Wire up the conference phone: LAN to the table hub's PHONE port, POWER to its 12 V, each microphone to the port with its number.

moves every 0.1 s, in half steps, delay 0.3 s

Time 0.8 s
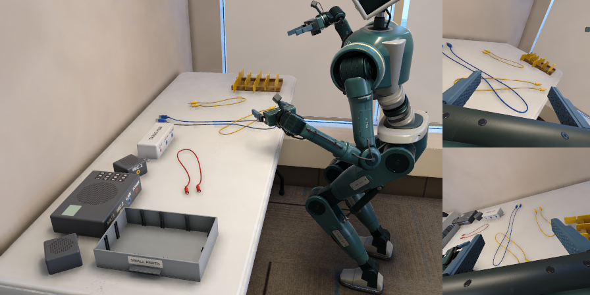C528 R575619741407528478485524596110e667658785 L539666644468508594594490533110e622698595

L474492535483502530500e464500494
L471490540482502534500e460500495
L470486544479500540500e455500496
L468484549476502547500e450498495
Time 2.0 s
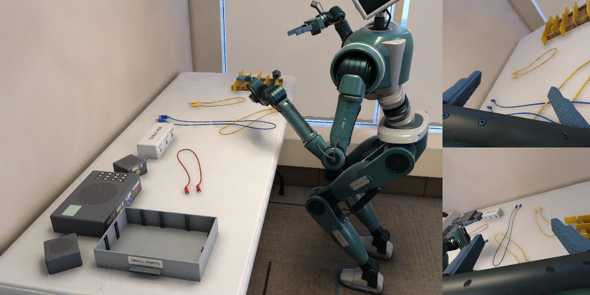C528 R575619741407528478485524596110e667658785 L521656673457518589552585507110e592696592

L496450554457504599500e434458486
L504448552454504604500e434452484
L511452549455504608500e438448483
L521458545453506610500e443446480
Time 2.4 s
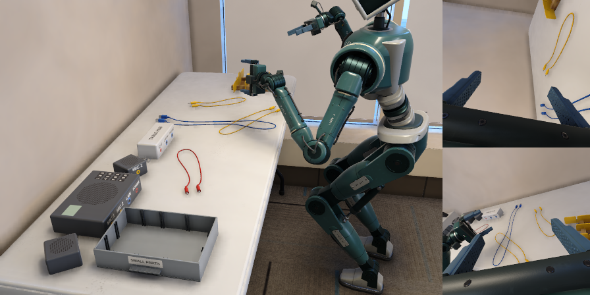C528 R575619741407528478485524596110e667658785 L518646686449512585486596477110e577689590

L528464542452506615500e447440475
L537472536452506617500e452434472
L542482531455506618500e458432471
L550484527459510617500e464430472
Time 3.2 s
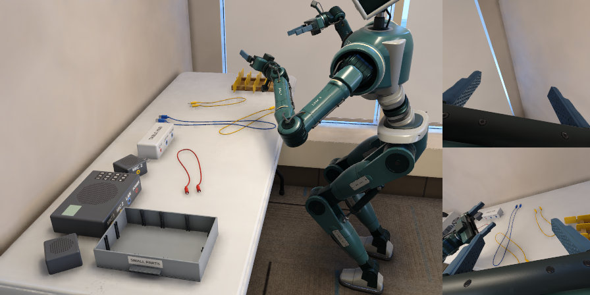C528 R575618741407528478485524596110e667658785 L531632703463484591423450460110e554663581

L612514512480558546500e480452502
L619534504472560534500e481464510
L619550494464558525500e483472515
L607566484457552520500e482476522
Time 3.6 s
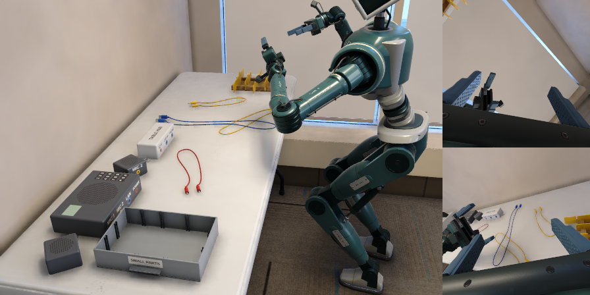C528 R575619741407528478485524596110e667658785 L554630707511486598457410492110e547646578

L593576473451546521500e482480524
L568584463446538524500e482478524
L543588455444528527500e484476525
L519586450444520529500e486476525
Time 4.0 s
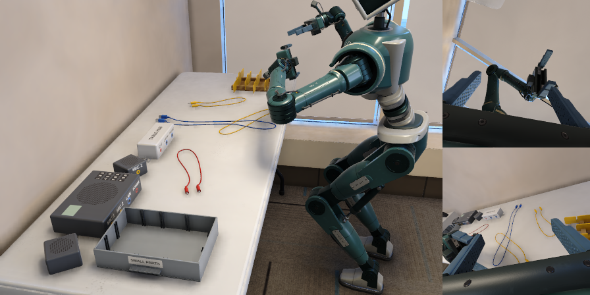C528 R575619741407528478485524596110e667658785 L578643703548521585479408534110e543641582

L498580447445512531500e488480523
L480572447445502535500e488478521
L464562446448496536500e488474521
L452552448452492537500e488474523
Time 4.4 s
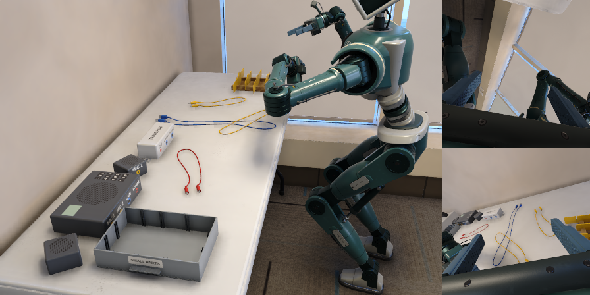C528 R575619741407528478485524596110e667658785 L583660694552559562503426567110e541637585

L444540449458486538500e493476516
L440526452462484538500e493478516
L439516456468482536500e495480515
Re498502500 L438508461472480536500
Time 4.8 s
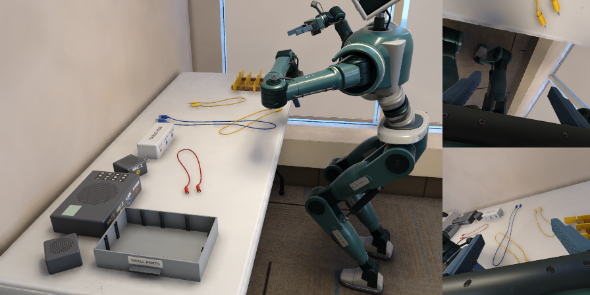C528 R575619741407529478485524596110e667658785 L572674681525591533516462591110e538631590

L442498464476480535500
L447494467480482532500
L454488472485482529500
L461488475488484525500
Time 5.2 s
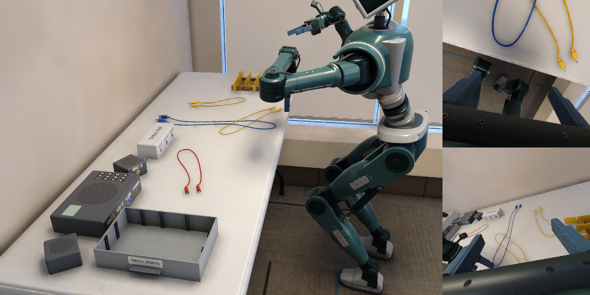C528 R575619741407528478485524596110e667658785 L560676673498599516510485598110e537628592

L466486480490486522500
L470488483491488518500
L477488488495490515500
L486492490496492511500
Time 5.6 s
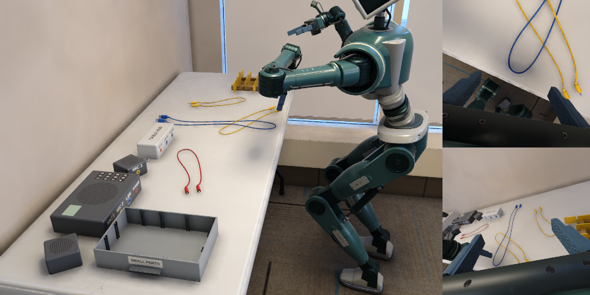C528 R575619741407528478485524596110e667658785 L550673667476597503499496600110e537624594

L493496495
L496498499498500502500
hold
L500500500
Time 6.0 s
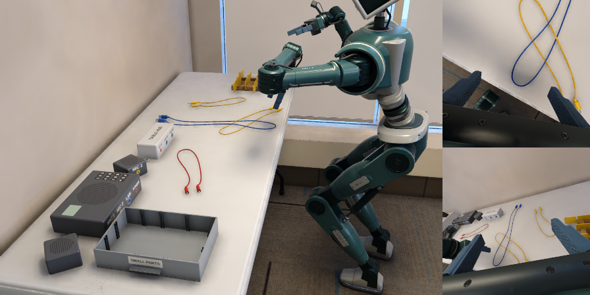C528 R575619741407528478485524596110e667658785 L546671664466594498492500600110e536622595

hold
L502502500500498500460
L502522500501492494460
L502550500502486487460
L502564498503482483460
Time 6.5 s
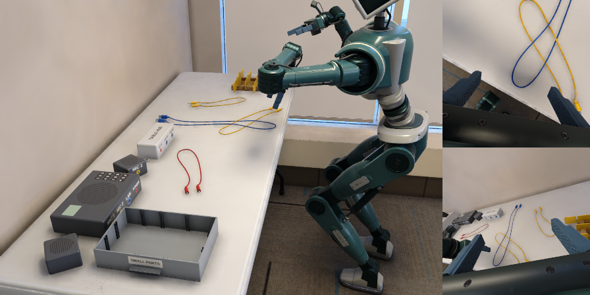C528 R575619741407528478485524596110e667658785 L545671664466594497492500600110e536622596

L504564499503480483460
L504564499503480485460
L504562499504482487460
L502556500504488489462
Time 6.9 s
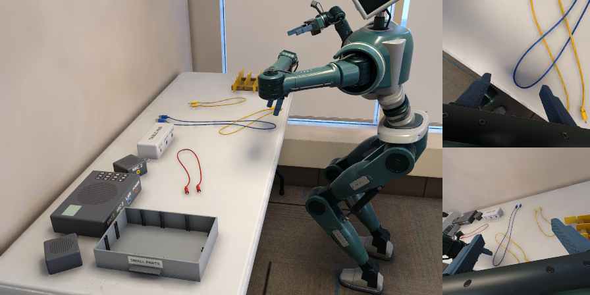C528 R575619741407528478485524596110e667658785 L546684664477597495479500598071e537629594

L502546500
L500534500
L500524500500498500500
L500514500
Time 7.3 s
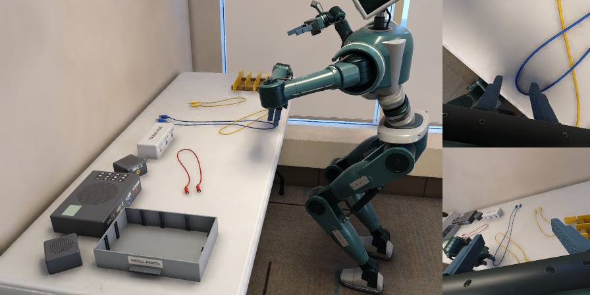C528 R575619741407528478485524596110e667658785 L547696664485599495470500595035e538635593

hold
hold
L500504500
L500510500500500500475
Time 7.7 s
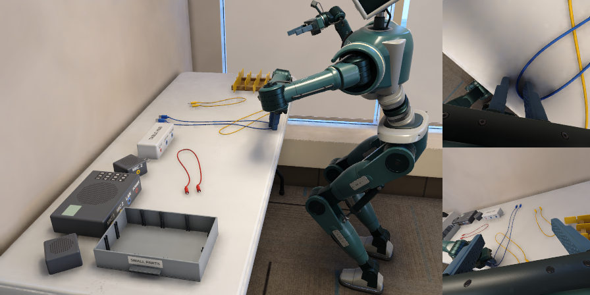C528 R575619741407528478485524596110e667658785 L547699664485599495469500595024e538637593

hold
hold
hold
hold
hold
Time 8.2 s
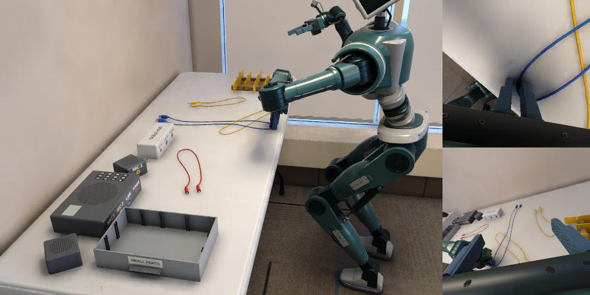C528 R575618741407528478485524596110e667658785 L547700663485599495469501595005e538637593

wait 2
L494492491502502502500
L491476473500506502500
L484478444498510502500
L478490423499512504500
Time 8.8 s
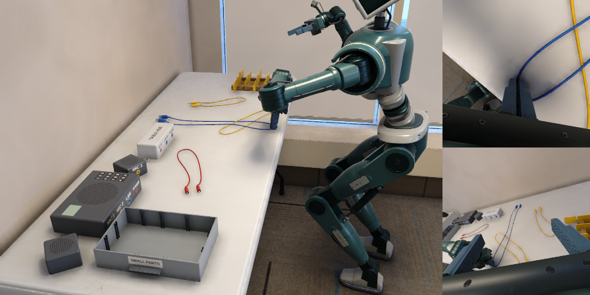C528 R575618741407528478485524596110e667658785 L547700663485599494469501595003e538637593

L476498415499514504500
L476500413499516504500
L476500413499514504500
L476500413499514504500
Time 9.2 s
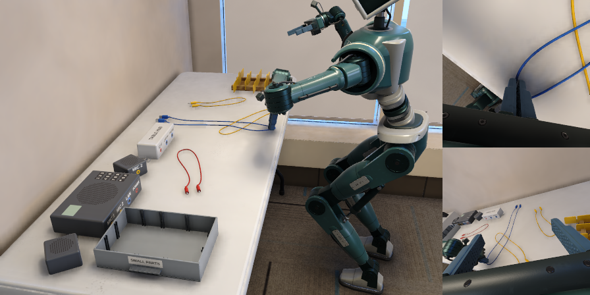C528 R575618741407528478485524596110e667658785 L543696650482598496477500597003e545633575

L478500415499514504500
L476500413499514504500
L476500413499514504500
L476500413499514504500
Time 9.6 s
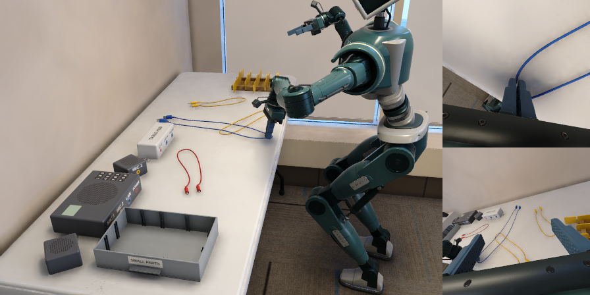C528 R575618741407528478485524596110e667658785 L538696631479598498488500599003e560628556

L476500415499514504500e577480457
L476498415499514504500e576486461
L476498415499514504500
L476500415499514504500
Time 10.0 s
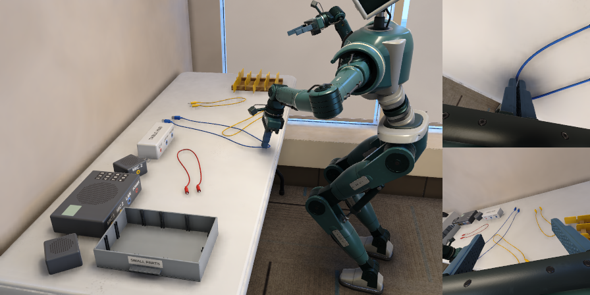C528 R575618741407528478485524596110e667658785 L532696612476597500499500600003e578623544

L478500415501514504500
L476498415501516506500
L476498413499516504500e545492492
L478500417499514504500e539498493
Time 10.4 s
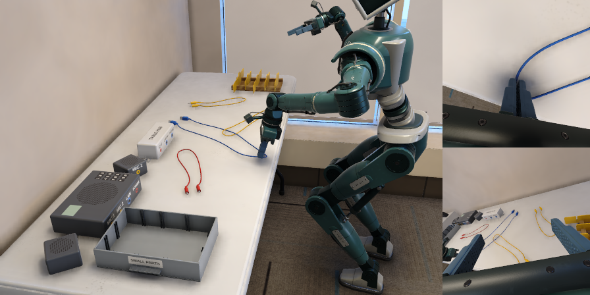C528 R575619741407528478485524596110e667658785 L527696593473596503510500600003e593619539

L480506426501512504500
L483512440501510504500
L491510465
hold
